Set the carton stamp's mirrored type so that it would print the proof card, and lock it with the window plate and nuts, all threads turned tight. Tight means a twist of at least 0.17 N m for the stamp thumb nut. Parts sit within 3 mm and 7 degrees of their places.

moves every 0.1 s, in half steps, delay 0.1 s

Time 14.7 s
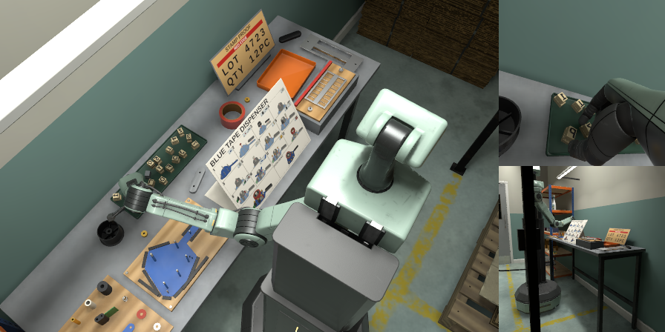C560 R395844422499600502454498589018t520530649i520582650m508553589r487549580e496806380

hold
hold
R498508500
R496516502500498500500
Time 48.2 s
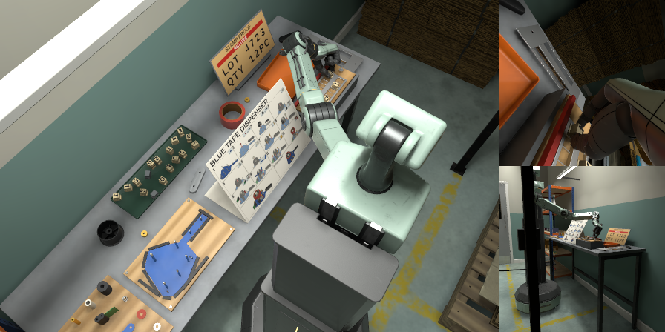C560 R573833554540589477561493579003t520541648i522572650m508554576r487552567e549777456

Rt500499500i500501500
hold
Rt500499500i500501500
Rt500499500
Rt500497500i500502500
hold
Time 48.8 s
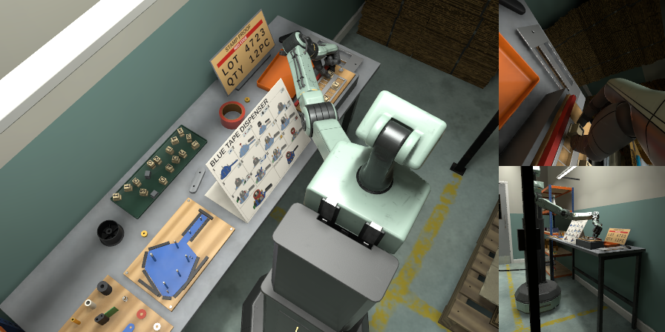C560 R573833554540589477561493579006t520539648i521575650m508554576r487552567e549777456

Rm500500501r500499501
Rm500499506r500498506
R500498500t500499500i499501500m500499505r500497508
R500492500m500499508r500497508
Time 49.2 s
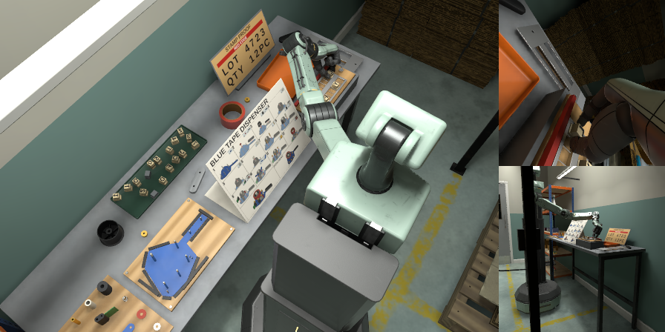C560 R573834554540589477561493579010t519536648i521576650m508554576r487551568e549777456

R500486500m500500505r500499506
R500478500m500501505r500500504
R500470500t500498501i500502500m500500503
R500458500t500497501m499500503
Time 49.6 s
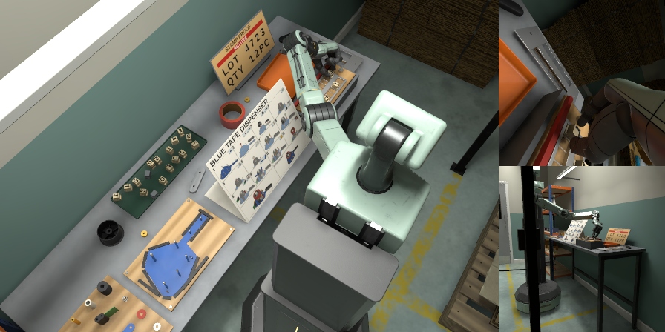C560 R573831554540589477561493579010t519536648i521577650m508553586r487548578e549777456

R498444498t500498500m499500502r500500501
R491418493500498500500m500500502
R483398488500494500500
R470388479500490500500
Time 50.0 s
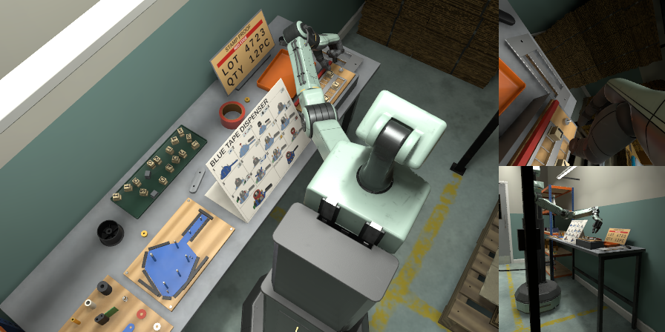C560 R572818554540589478561493579014t519533649i521579650m508553589r487548580e548778456

R457390469498488500500
R440400460498484500500
R425414450498480500500
R416432441498476500500
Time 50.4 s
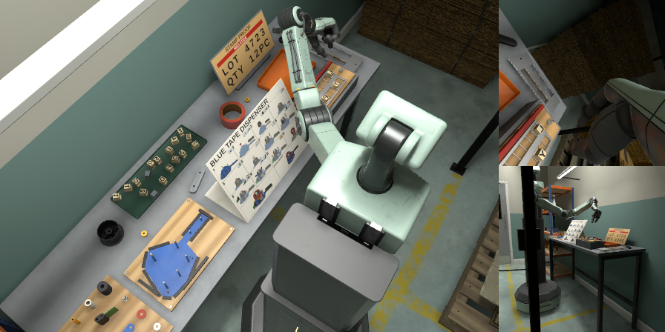C560 R563794548541589483552492585014t519533649i521579650m508552590r487548580e544780454

R406448436498472500500
R401464431496472498500
R397476429496472498500
R395488429496470500500
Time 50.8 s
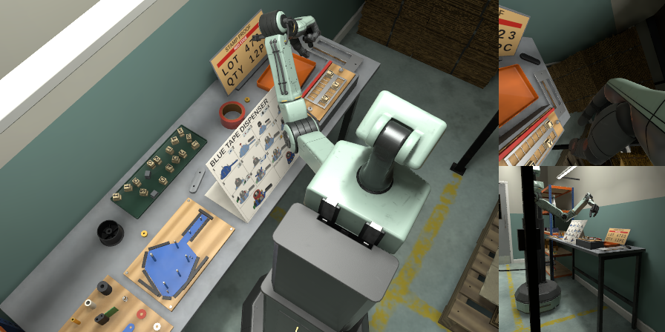C560 R543782534544589492534492594014t519533649i521579650m508552590r487548580e534786447

R395498429498470500500
R395506429498470500500
R395510429496470500500
R397516429496470502500
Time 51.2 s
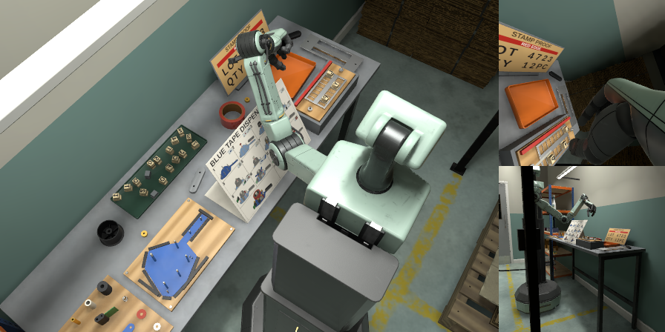C560 R523780520546589501514492599014t519533649i521579650m508552590r487548580e523793436

R397522429498470502500
R397526429498470500500
R397526429498470500500
R399528429498470500500
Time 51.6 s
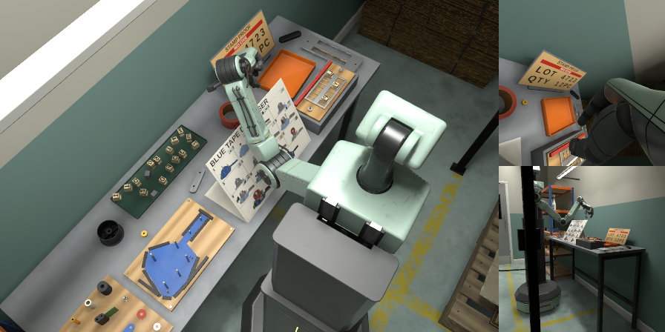C560 R498785503544589512487493599014t519533649i521579650m508552590r487548580e515800424

R401534429498470500500
R401536431498470502500
R403536432498470502500
R403538432500470500500
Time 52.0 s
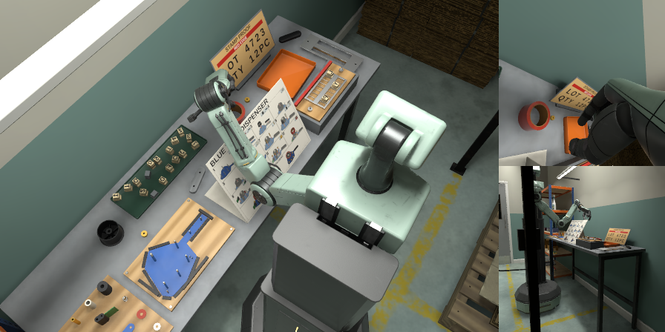C560 R475792487541589521465494593014t519533649i521579650m508552590r487548580e510805412

R402542434500470500500
R404544434498472502500
R406546434498472502500
R408552436500472502500
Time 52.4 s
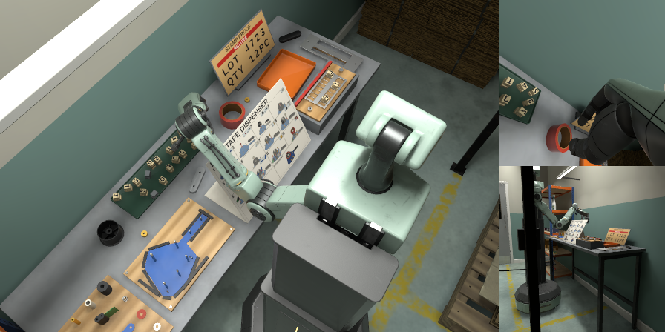C560 R454801473535589529445494583014t519533649i521579650m508552590r487548580e507808400

R408556436500472502500
R412562439498472502500
R416568441498472502500
R421578446500476502500
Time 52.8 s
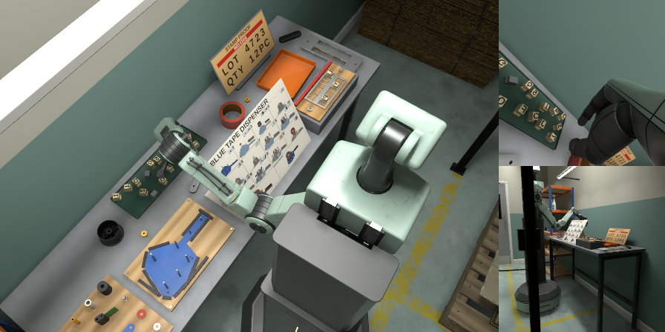C560 R433813458529589536428495570014t519533649i521579650m508552590r487548580e505811392

R429586452500478502500
R444592462500482502500
R461594472500486502500
R478580484
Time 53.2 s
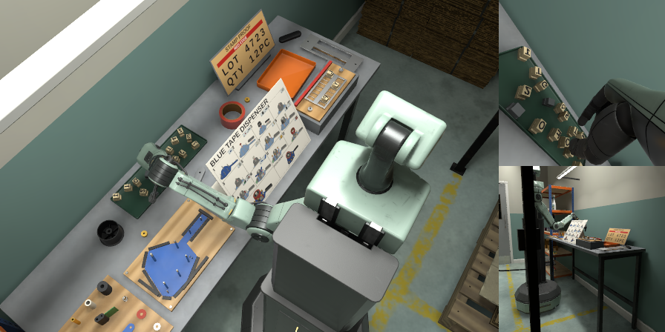C560 R419829449524589540419496558014t519533649i521579650m508552590r487548580e506813386

R492556495500496504500
R498528500
R502510502
hold
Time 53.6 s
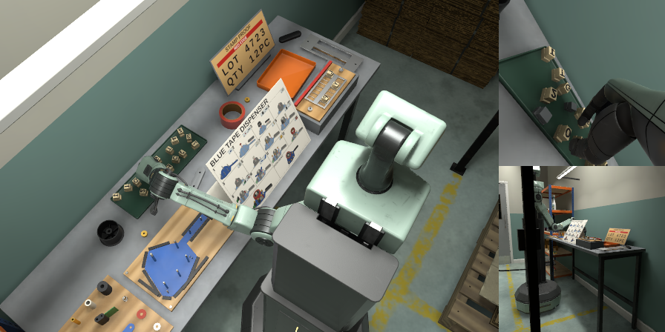C560 R414844445521589541416495554014t519533649i521579650m508552590r487548580e509815384

hold
R500508500
R500516500
R500518500
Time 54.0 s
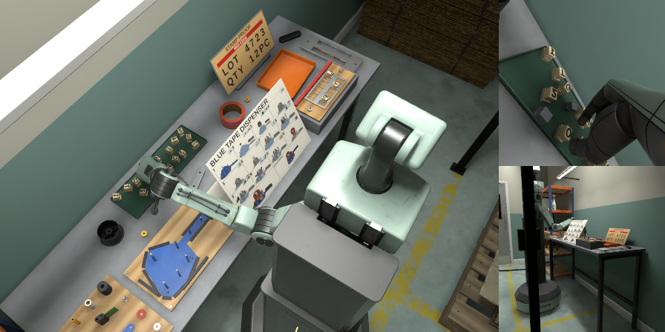C560 R414844446520589541416494554014t519533649i521579650m508552590r487548580e509816384

R500518500500502500500
R500518500
R500516500t500502500i500497500
R500512500t500505500i500494500
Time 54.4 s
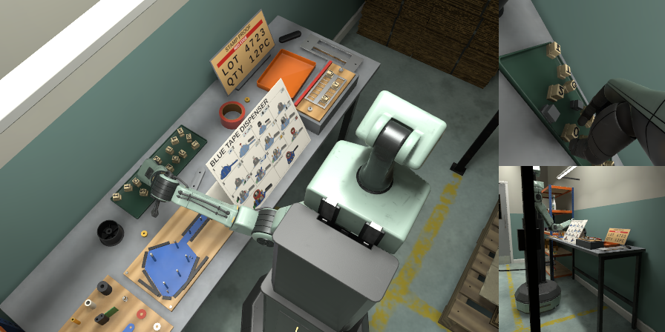C560 R414849446521589540416495555014t519533649i521579650m508552590r487548580e510816384

R500508500i500494500
Rt500504500
Rt501502500i501496499
Rt501507498i501492497m500500497r500500497
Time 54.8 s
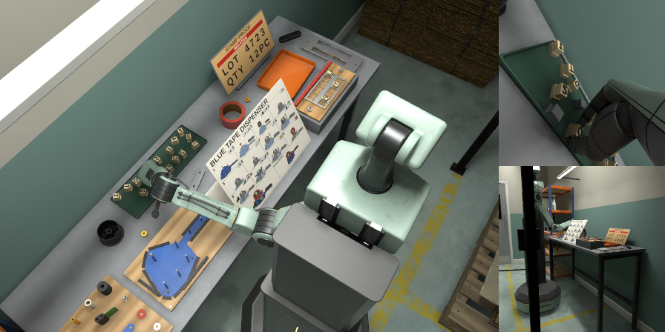C560 R414851446521589541416495554008t519536649i521575651m508552590r487548580e510816383

Rt501511497i502487496m500499496r500500496
R502498500t502512496m500500496
R502474500t502513496i502487496m500500496r500500496
R502444500m500500496
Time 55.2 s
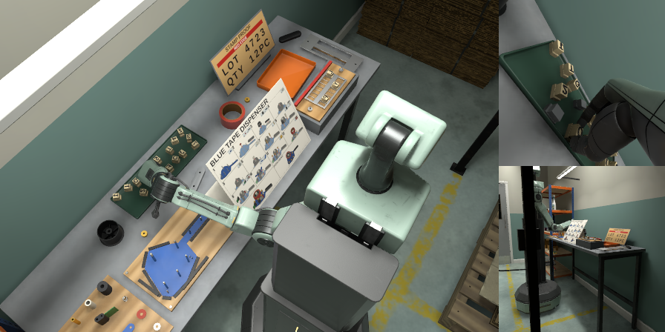C560 R414851446521589540416495554006t519537649i521573650m508552586r487548577e510816383

R506412505t501512497m500500496r500500497
R515390512m500500496r500501497
R530380521
R545384531m500500496r500501497
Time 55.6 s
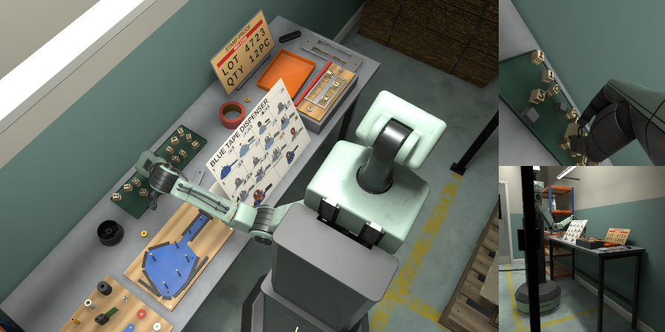C560 R416833447520589541416494554006t519537648i521573650m508552581r487549572e508814385

R560392540
R573402548500502498500m500501497r500501497
R583414555
R590424560
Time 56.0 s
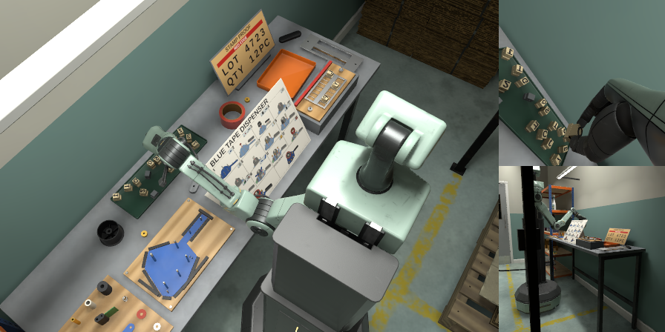C560 R426812454520589541416494554007t519537648i521573650m508553577r487550569e506811391

R596434564498504498500m500501500r500501499
R600442565
R602448567
R603454569500502498500
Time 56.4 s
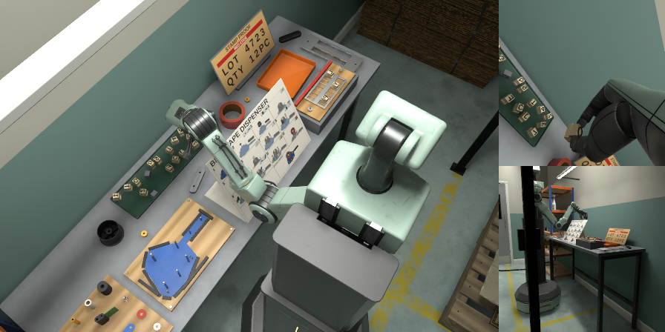C560 R449795469520589540417494555007t519537648i521573650m508554576r487551567e510810402

R605460569500504498500
R607466569
R607470571
R607474571500504498500
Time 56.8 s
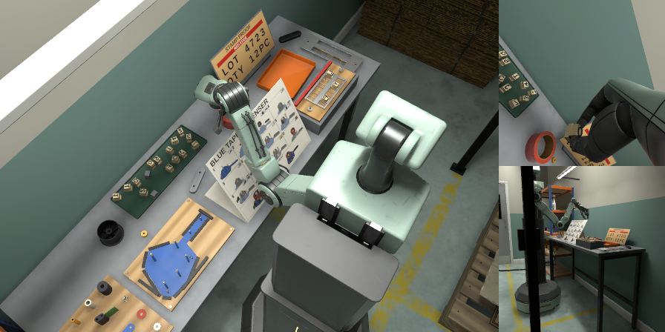C560 R469786482521589540418494556007t519537648i521573650m508554576r487551567e517807415

R607476569
R607478569
R609480570500502500500
R609484570500504500500
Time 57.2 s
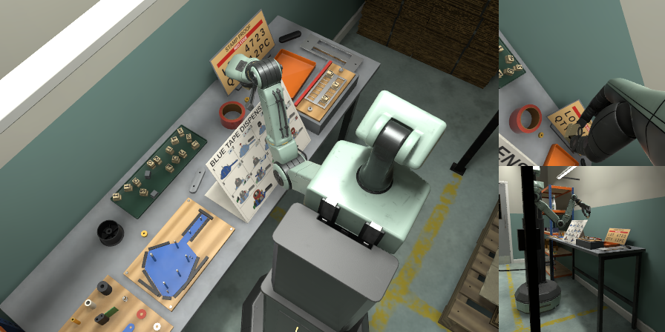C560 R496780500522589540418495558007t519537648i521573650m508554576r487551567e529804428

R609488572
R609492572
R609498570502502500500
R607506569
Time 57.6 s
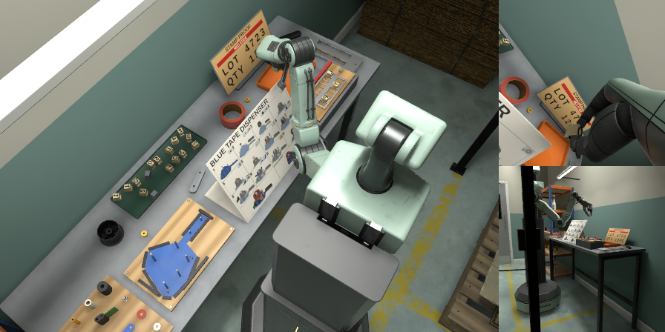C560 R520777516523589539419495559007t519537648i521573650m508554576r487551567e545800439

R607514569500502500500
R605524569500504500500
R602540567
R598554562
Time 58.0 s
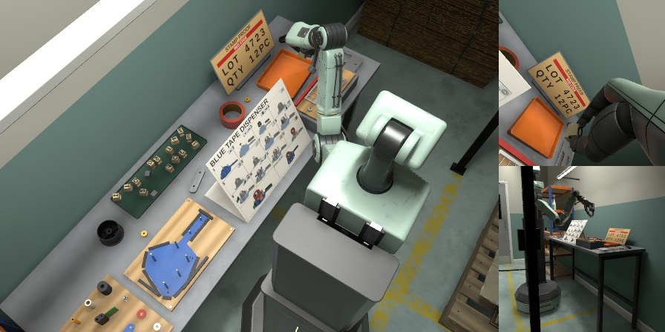C560 R541780530523589538420495560007t519537648i521573650m508554576r487551567e560797444

R589570555
R575588550502502500500
R558606538
R543618527
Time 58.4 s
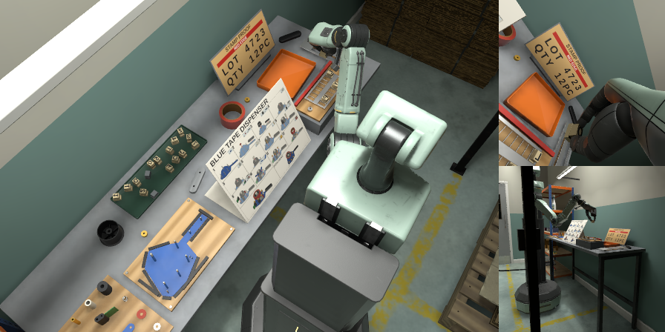C560 R564796545523590538421495561007t519537648i521573650m508554576r487551567e571798442

R526620517
R511614509
R504590502
R498564500
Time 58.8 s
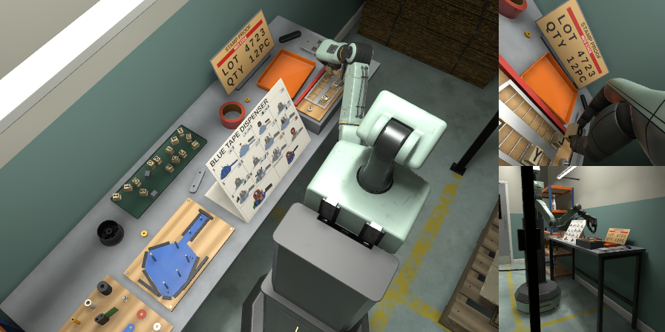C560 R570818550523590537421495561007t519537648i521573650m508554576r487551567e573805436

R496532498
R496510498
hold
hold
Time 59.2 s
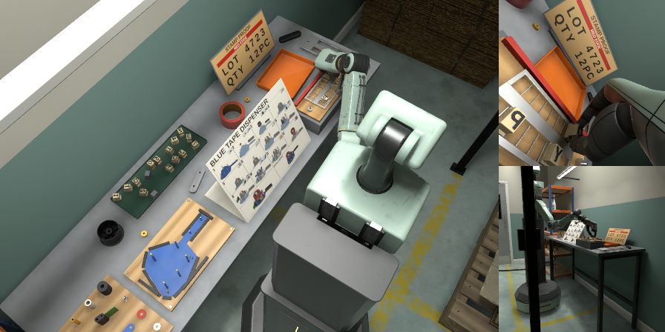C560 R571830550524589538421495561007t519537648i521573650m508554576r487551567e573807433

hold
hold
R500502498
R500506498
R500508500
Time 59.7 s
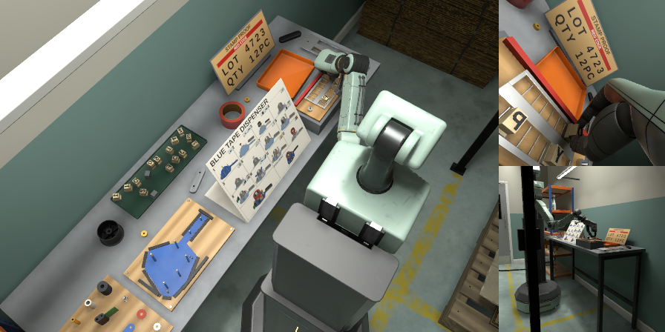C560 R571830549524589538421495561007t519537648i521573650m508554576r487551567e573808433

R500510500
R500510500
R500508500
R500506500
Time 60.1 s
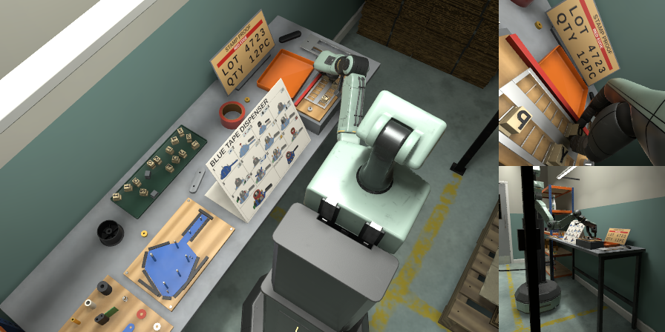C560 R571832550524589538421495561007t519537648i521573650m508554576r487551567e572808432

hold
R500506498500500500500t503513497i502488497
hold
hold
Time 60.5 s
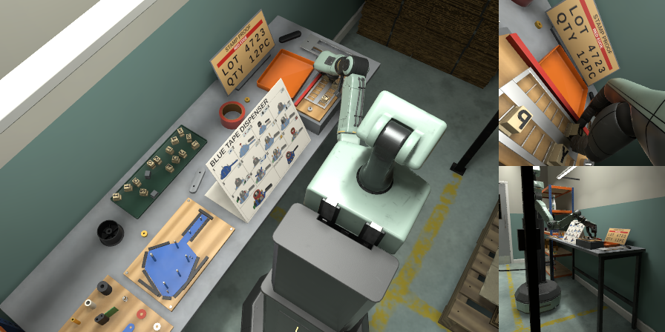C560 R571832550524589539421494561007t519538648i521574650m508554576r487551567e572808432

R500500500
R498494500
R500488500
R500484500
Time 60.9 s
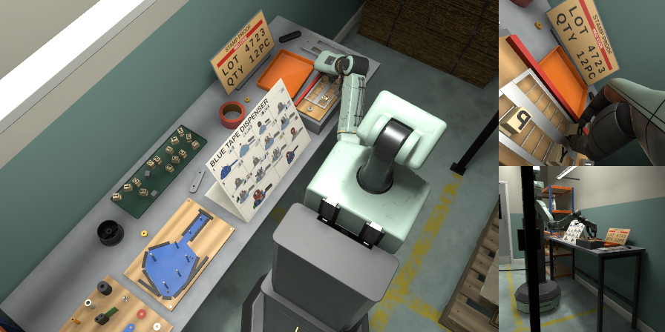C560 R570832549524589538421494561007t520538648i521574651m508554576r487551567e572808432

R500488500t501511497i502487496
hold
hold
hold
hold
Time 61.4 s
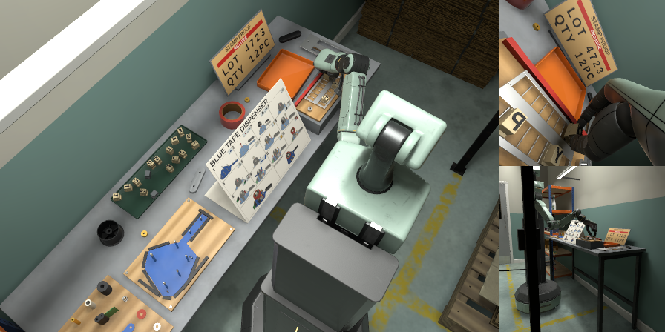C560 R570830550524589538421494561007t520538648i521574650m508554576r487551567e572808432

R502500500
R504500502
hold
R500502500
R500508500
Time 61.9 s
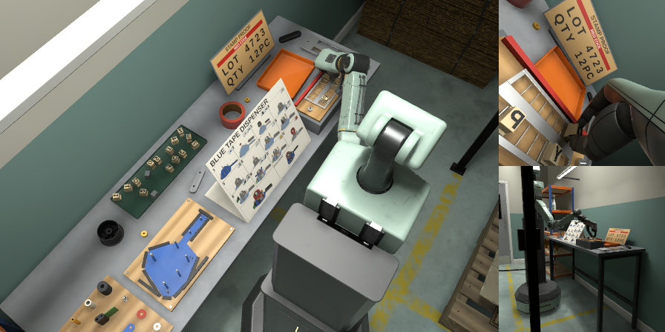C560 R571830550524589539421494561007t520538648i521574650m508554576r487551567e573807433

R500510500
R500510500
R500510500
R500508500
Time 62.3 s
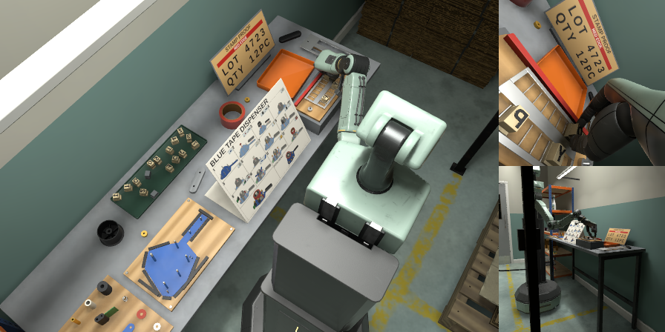C560 R571831550524589538421495561007t520538648i521574650m508554576r487551567e573808432

R500506500
hold
hold
Rt500506498i501493498
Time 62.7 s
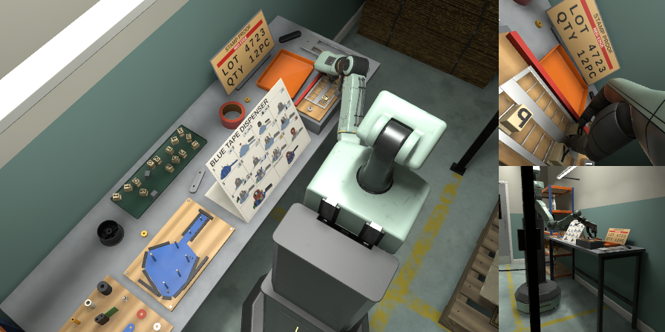C560 R571833550524589539421494561007t520538648i521574650m508554576r487551567e573808432

Rt500499500i500499500
Ri500501500
hold
Rt501500500i500501500
Rt501499500i500501500
Rt500496500i499504500
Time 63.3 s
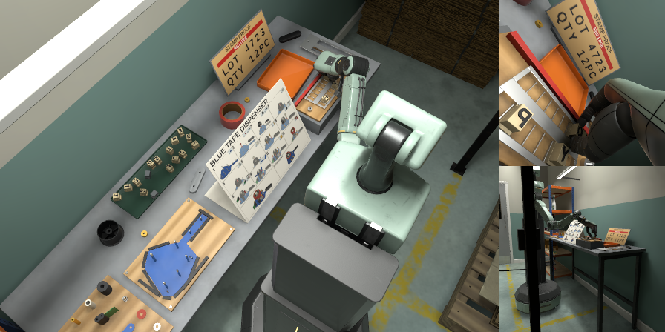C560 R571833550524589539421494561010t520536649i521576651m508554576r487551567e573808432

Rt500495500
Rt501495500
Rt501496500i500501500
R500496500
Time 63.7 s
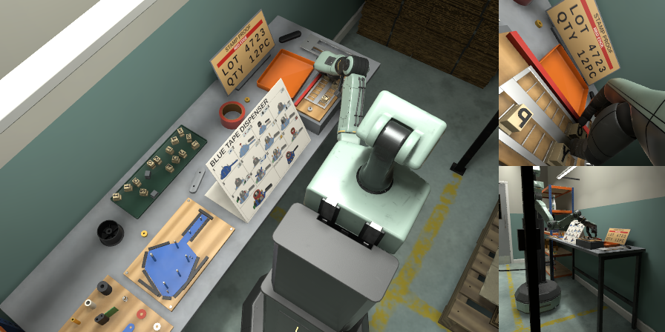C560 R571833550524589538421495561015t520532648i520579651m508554576r487551567e573808432

R500490500
R500482500t500501500m500500502r500499503
R500476500t499503500m500498508r500497507
R500464500t499502500m500499505r500498509
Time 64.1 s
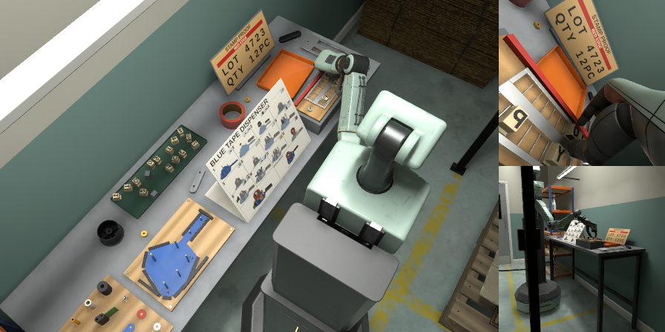C560 R571830550524589539421494561017t521531648i521580651m508554577r487551569e573808432

R498450498m499499507r500499507
R488430495m499500506r500500505
R477408490m500500506r500500503
R462396482r500500502
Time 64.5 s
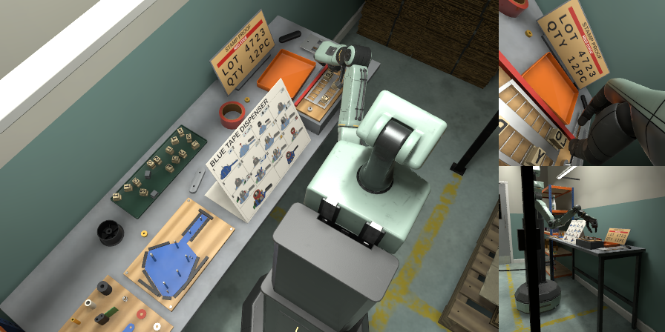C560 R569817549524589539421494561015t520532648i521580651m508552587r487549578e573805435

R445398472500502498500m500500502
R425408464
R412422457
R402436452
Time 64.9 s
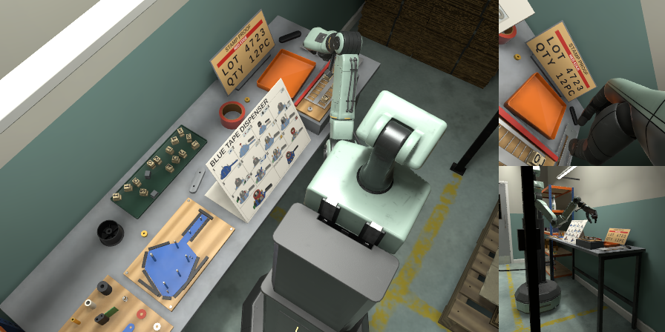C560 R556796542525588539422494562015t520532648i521580651m508552589r487549579e567801440

R397448449
R393460447498502502500
R389470444
R387478444
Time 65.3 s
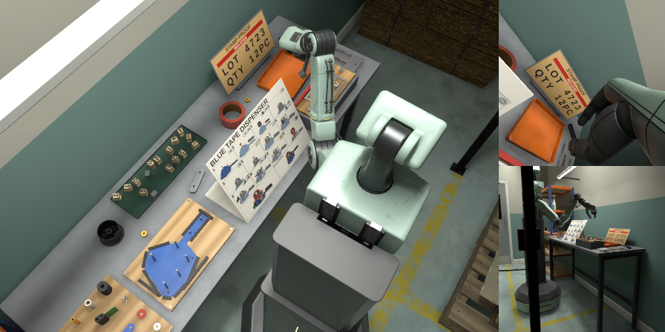C560 R533785530525589539422494563015t520532648i521580651m508552589r487549579e555801440

R387482444
R387488444
R387492444498502500500
R387496444
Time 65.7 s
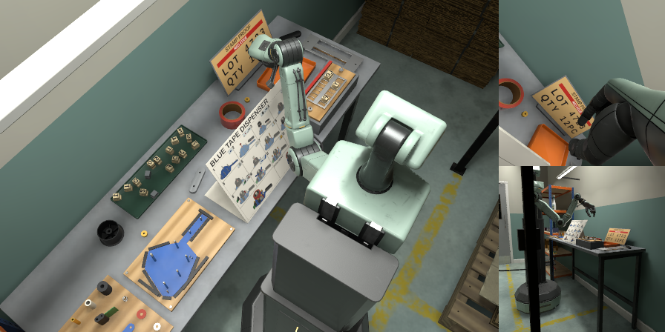C560 R508782518525589538423494563015t520532648i521580651m508552589r487549579e539801436

R385498444
R385502444500500500500
R387504444
R389508444500500500500
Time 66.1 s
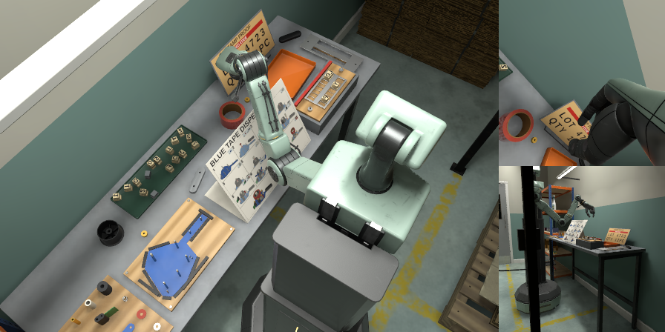C560 R486781507525589538423495564015t520532648i521580651m508552589r487549579e523801429

R387510444
R389512444500502500500
R389516444
R389522444
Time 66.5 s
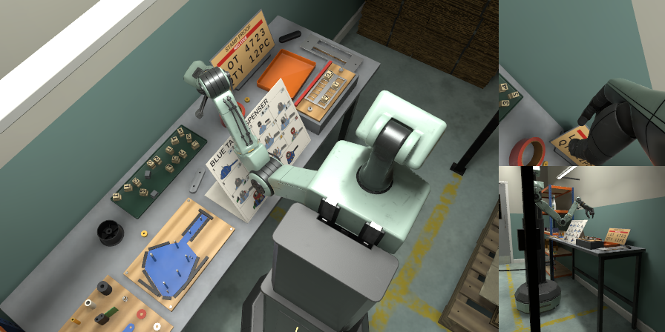C560 R458784492526589537424495565015t520532648i521580651m508552589r487549579e509799419

R391528444
R393536445
R395544447500500502500
R399554449
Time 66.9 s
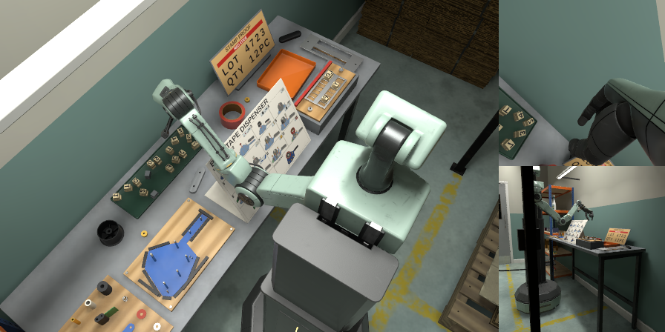C560 R434791480527589537424496565015t520532648i521580651m508552589r487549579e499797409

R404564452502500502500
R412578457
R424590462500500502500
R435600467
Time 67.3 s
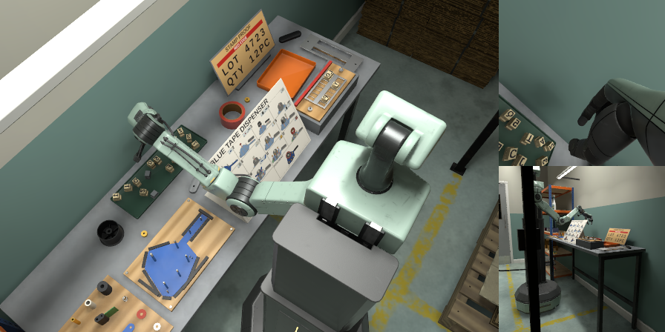C560 R413806469527589537425495566015t520532648i521580651m508552589r487549579e492795400

R449610473
R464616482
R477616490
R488598495
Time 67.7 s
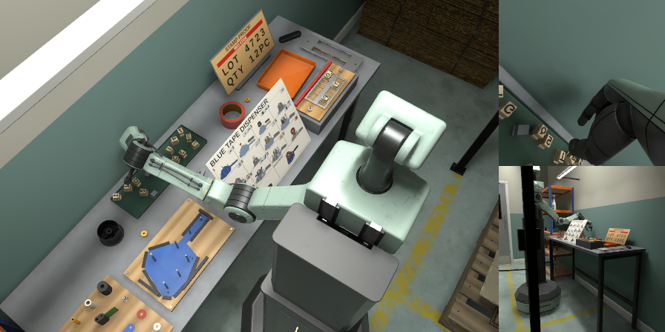C560 R402831464527589537425496566015t520532648i521580651m508552589r487549579e490796395

R496574498
R500544500
R502518500
hold
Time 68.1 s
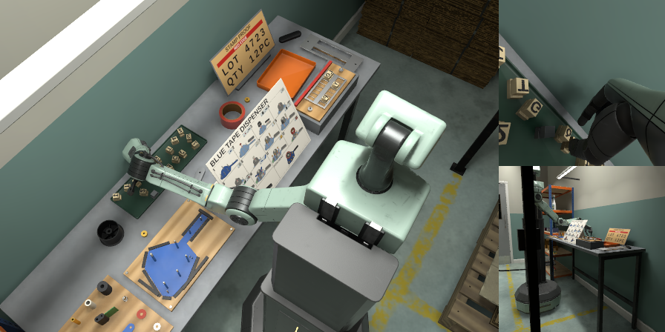C560 R401844463527589537425495566015t520532648i521580651m508552589r487549579e491798394

hold
hold
hold
R502508502500504500500
R502516502500506500500
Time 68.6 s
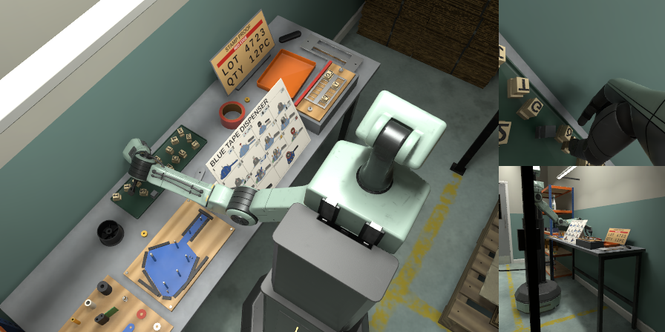C560 R401845463526589537425495566015t520532648i521580651m508552589r487549579e492798394

R500518500
R500518500502502500500
R500516500
R500514500t500501500i500496499
